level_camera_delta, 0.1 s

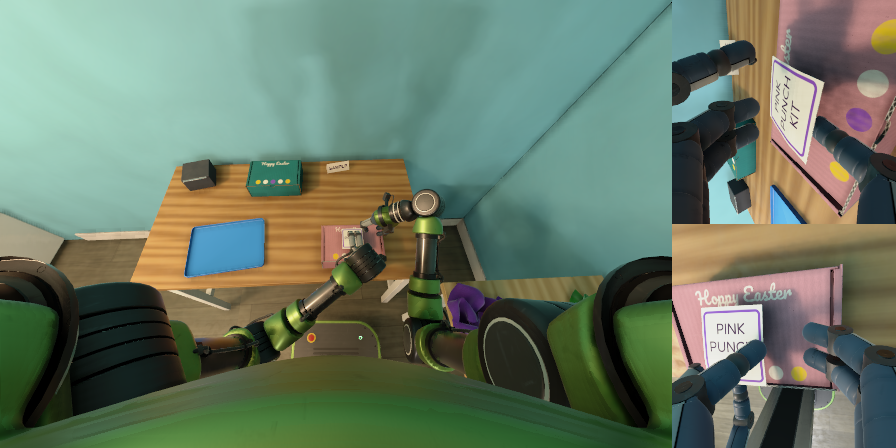R 129 698 365, -22 97 14, 98 22 3, 29, tips 0 -23 145, 12 23 147, -12 23 147. L 59 711 321, -7 59 80, 2 81 -59, 39, tips 0 29 146, 12 -28 147, -12 -28 147. Base. Head 0 61. Camera 848, 0 87 49, 100 0 0

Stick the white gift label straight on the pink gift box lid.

R455507520492497508492t500504500i500495500m500495500 L504516507498500501500i500500500m500500500 B500500500 E499500
